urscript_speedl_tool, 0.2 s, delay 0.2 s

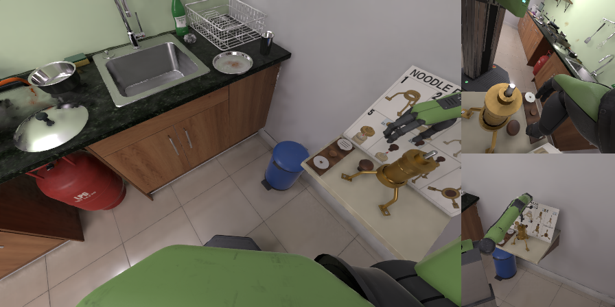R 500 394 304, -2 100 -1, -100 -2 5, 62, tips 15 8 125, 24 85 126, 7 85 125, -10 40 66. Base. Camera 591, 0 84 54, 100 0 0

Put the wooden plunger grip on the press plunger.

speedl(in_tool([-0.001, -0.003, 0.096, 0.00, 0.00, 0.00]), a=5)
rq_move(90)
set_thumb([0.000, 0.000, 0.000])
set_index([0.000, 0.000, 0.000])
set_middle([0.000, 0.000, 0.000])
set_ring([0.000, 0.000, 0.000])
set_base([0.000, 0.000, 0.00])
